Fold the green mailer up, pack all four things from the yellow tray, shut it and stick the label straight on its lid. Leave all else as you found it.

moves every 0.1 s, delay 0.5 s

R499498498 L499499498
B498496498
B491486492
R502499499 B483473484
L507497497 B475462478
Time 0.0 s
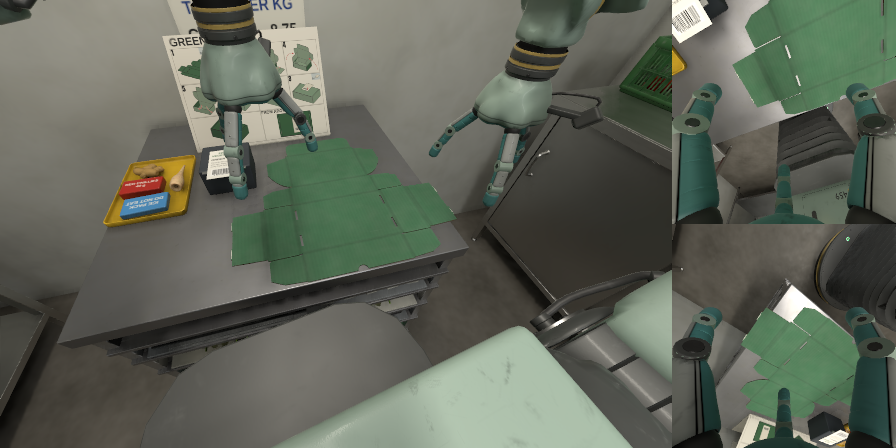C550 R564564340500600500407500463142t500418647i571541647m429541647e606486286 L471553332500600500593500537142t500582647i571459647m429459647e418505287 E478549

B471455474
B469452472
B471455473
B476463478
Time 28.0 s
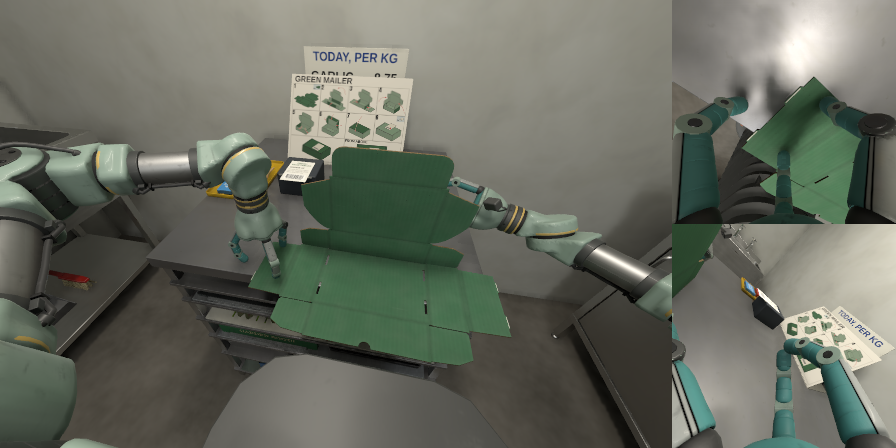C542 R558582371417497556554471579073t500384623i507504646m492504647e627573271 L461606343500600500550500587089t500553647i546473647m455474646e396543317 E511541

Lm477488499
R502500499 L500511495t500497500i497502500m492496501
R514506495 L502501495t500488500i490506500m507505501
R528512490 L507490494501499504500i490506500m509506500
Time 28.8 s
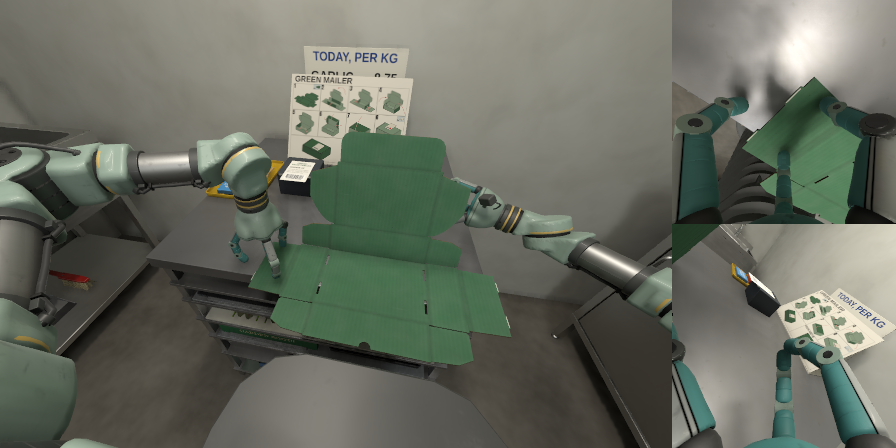C542 R561585376420500561559475577073t500384623i507504646m492504647e626573273 L461606343500600499550501587088t500553647i545474647m455474647e396543317 E511541

R519477485535491491500 L571496484500488499500t500497500i497501500m504502500
R515473482539490490500 L571498484500488499500t500489498i487507496m513507496
R514474479540489489500 L571498484500488498500t500506503i509495504m492496503
R513476475541489489500 L569499484500489498500
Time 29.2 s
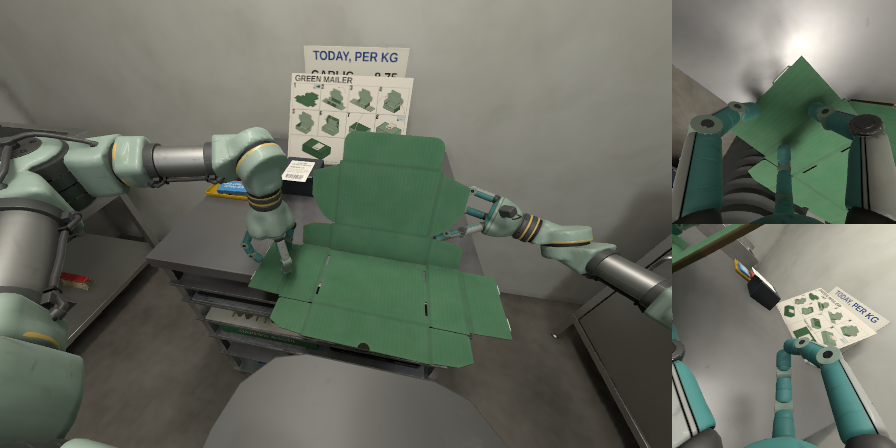C542 R572588372420498560557471577073t500383623i507504646m492504647e628575268 L470603340498600500545501589060t500538647i532481647m466481647e402541320 E511541

R512479471541489489500 L559506487500490498500
R511481468541489490500 L545515490501493498500
R505484465541489490500 L527521493501495499500
R497486462541489490500 L512522496
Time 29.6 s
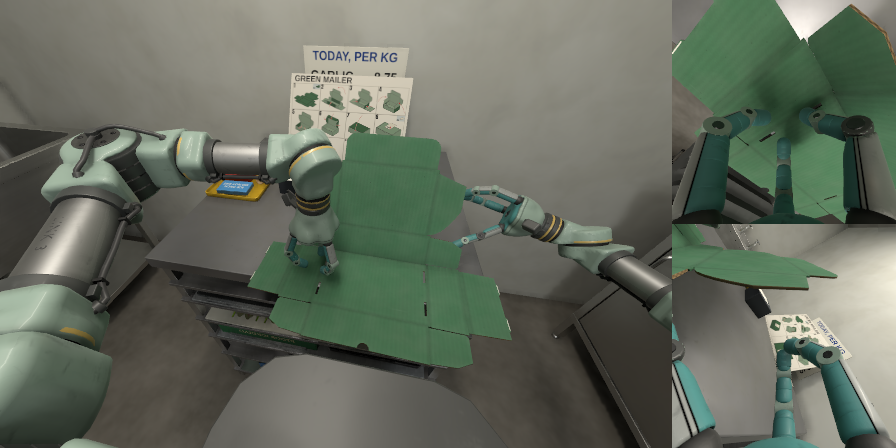C542 R578582367414487548546439565073t500383623i507504646m492504647e627577268 L492602335498600500533501594033t500527645i520488644m479488644e421541328 E511541

R490489459541489489500 L503515498500499499500
R487493457540489489500 Lt500501500m499500501
R486498458540489489500 L500513499
R484502460539489490500 Li498499501
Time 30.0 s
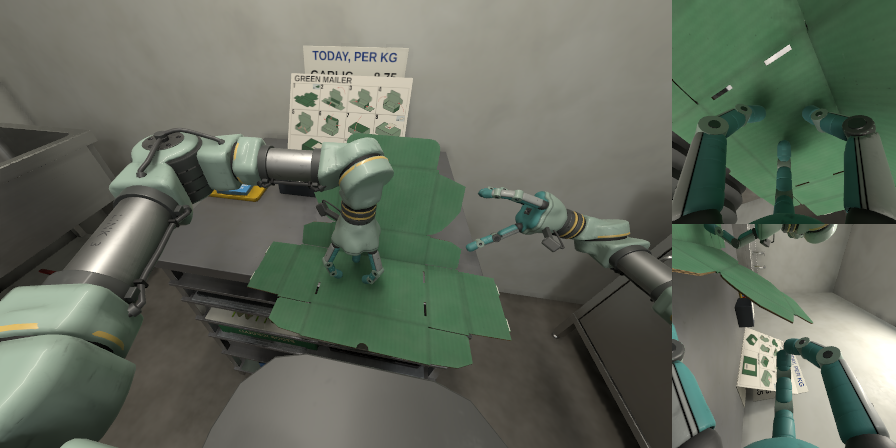C542 R582576358407480530530412535073t500383623i507504646m492504647e625577271 L511605332499600500523500597049t500532647i528484647m472484646e439544332 E511541

R478506469532491492500 Lm497499502
R472509479524493494500 Li496499502
R464511492
R461511501507498498500 Li495499502m495499502
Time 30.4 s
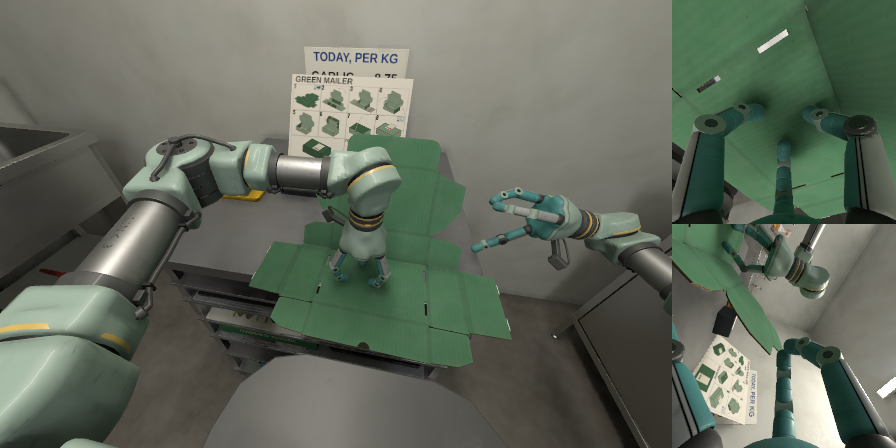C542 R580573345402483510517402495073t500383623i507504646m492504647e627577270 L513607332500600501521499598049t500533646i530484646m473484646e444547334 E511541

R470508503 Lt500502501i495498502
R483504503 Li494498502m495499503
R493501501 Lm494499503
Li493498502
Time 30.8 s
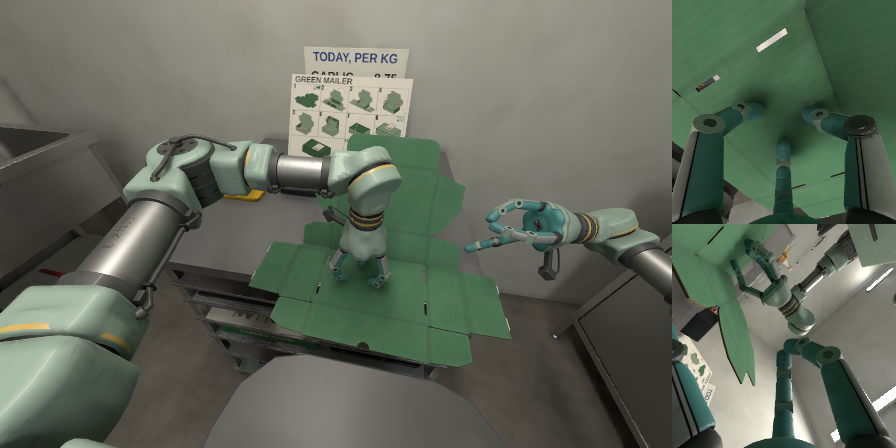C542 R573575335401491496510407464073t500383623i507504646m492504647e629577267 L513607332500600501521500598049t500532646i531484646m474484646e444547334 E511541

Lt500502501m493498502
hold
Li492497501m492498502
Lt500502501
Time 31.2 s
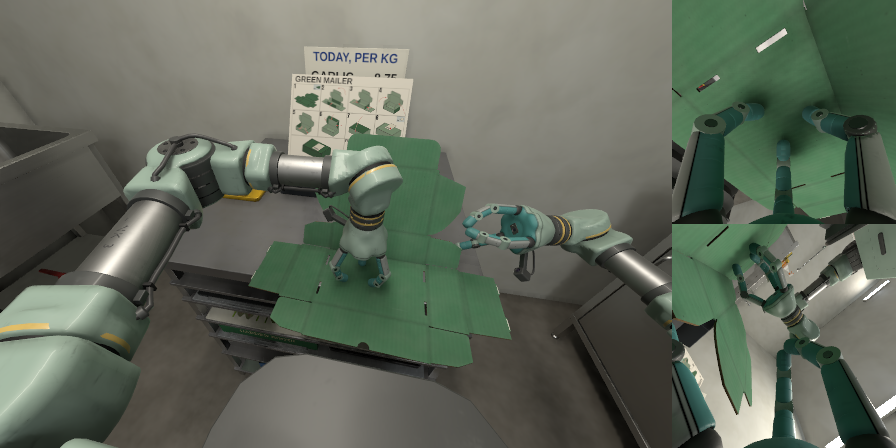C542 R564578335400492494510409460073t500383623i507504646m492504647e627580269 L513606332499600500521500598049t500532646i531484646m474484646e444546334 E511541

R500500501
Li491497501m491498503
Lt500503501
Lm490497503
Li491497501
Li491497501
Lt500503501i490497500m490497502
R500498492 Li490496500m489497502
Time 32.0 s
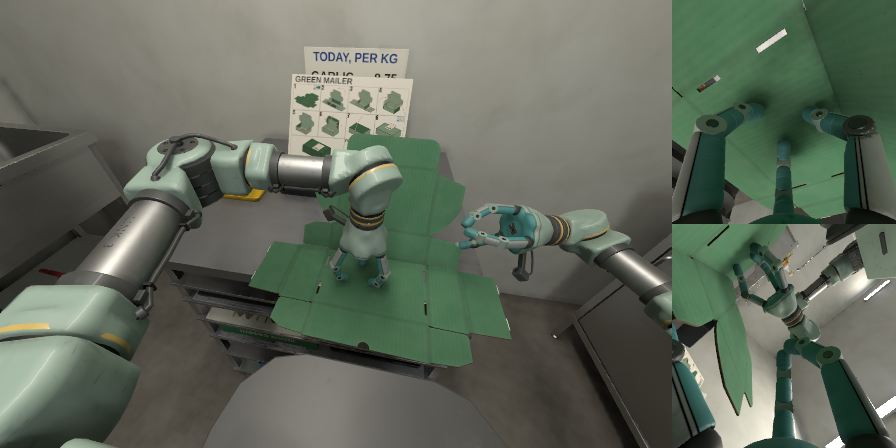C542 R564578336400492494510409460073t500383623i507504646m492504647e627580269 L513606332499600500522500598049t500532647i530484647m473484646e444546334 E511541

R499497477500502500500
R495494465500503500500
R487490460500504500500 Lm490497503
R476486465498505499500 Lt500504501
R464484475495507498500 Li496498501
R455485488493509497500 Li497499501
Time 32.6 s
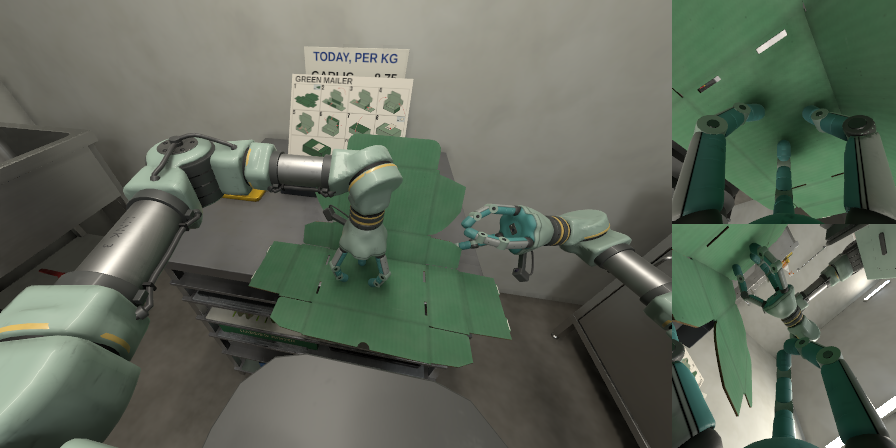C542 R564578335400492494509409460073t500383623i507504646m492504647e627580269 L513606332499600500522500598049t500532647i529483647m472484646e444546333 E511541

R450488500491511497500 Li498499501m492498503
R449493513490513498500t500501501 Li499499501
R452499525490515498500 Lm493498503
R458505535489517499500t500502502 Li500499501
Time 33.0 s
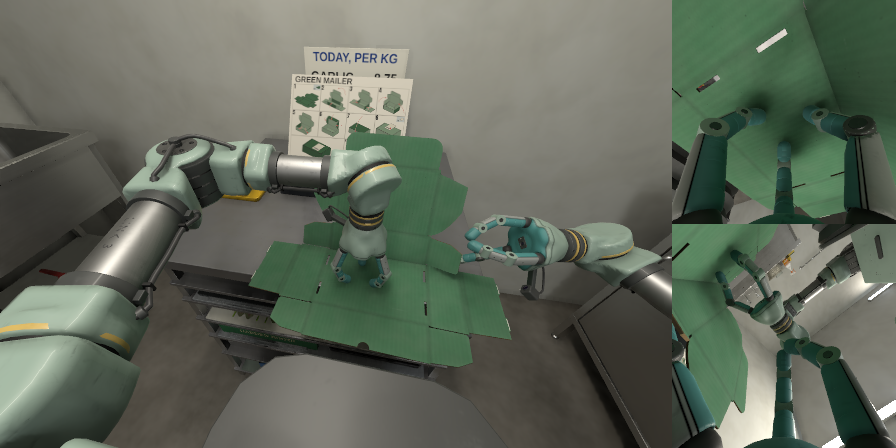C542 R559575324400493499507409460074t500383622i507504646m492504647e633580257 L513606332500600500521500598049t500533647i525482646m470483646e443547334 E511541

R466511543489518500500 Lt500502501i500499501
R476512539491515500500 Li501500502m494498503
R487509527t500501501 Li502500502
R499501504500502500500t500501501 Lt500501501
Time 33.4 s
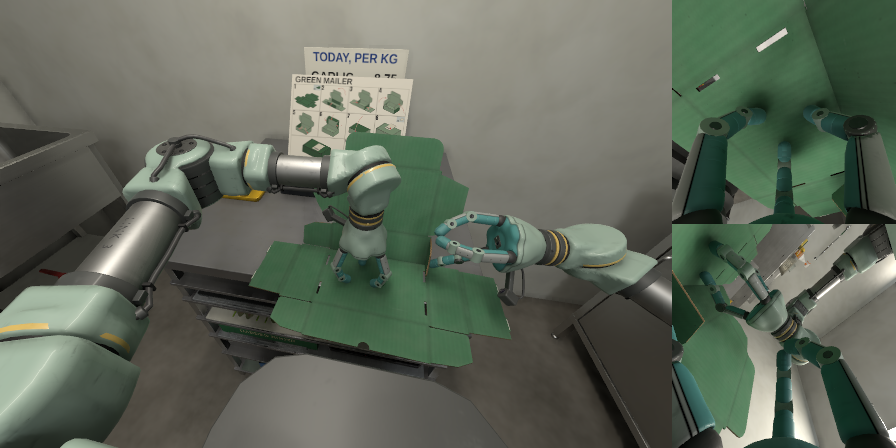C542 R544572324401497512499405469074t500382622i507504646m492504647e635579255 L513606332500600500521500598050t500534647i525482646m470483647e443547334 E511541

R510492480505494500500t500501502 Li503500501m494498502
R521486463508488501500 Lm495498502
R531485457509485501500t500501501 Lt500501500i504501501
R539484458508487501500t500499498 Lt500501500
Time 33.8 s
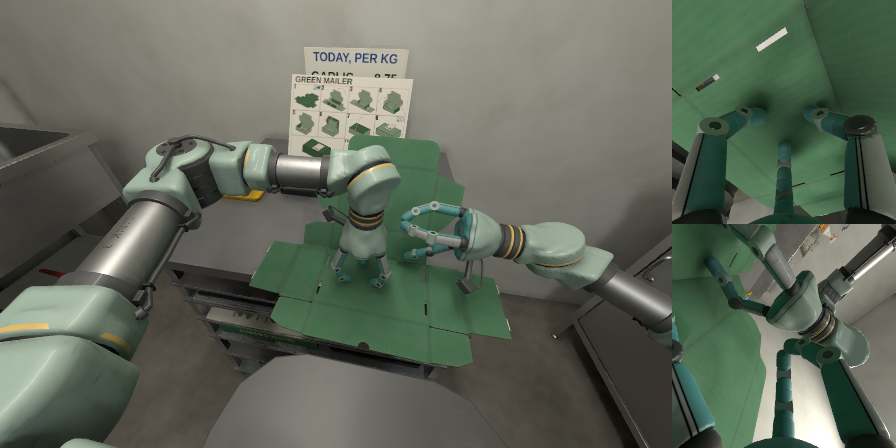C542 R534575337404500529494402480073t500384624i507504646m492504647e631580262 L514606332501600500521500598050t500534647i525482646m470483647e443547334 E511541

R545483462t500497497 Li505501502
R547483463 Li505501502
R544486459 Li505502502
R539490454t500501500 Lt500500501
